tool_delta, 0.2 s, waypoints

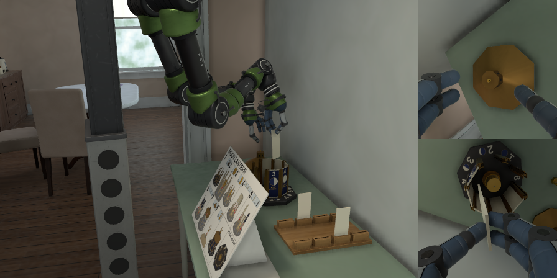R 248 389 1402, 7 98 16, -68 -8 73, 0, tips 0 -8 144, 12 7 146, -12 7 146. L 231 503 1738, 42 87 27, -37 43 -82, 59, tips 0 39 145, 12 -38 146, -12 -38 146. Base. Camera 682, -1 29 96, 100 2 0

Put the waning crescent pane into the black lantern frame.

R494565513496504491500t500512493i500490495m500490495 L500500500500500500501t500500500i500500500m500500500 B500500500
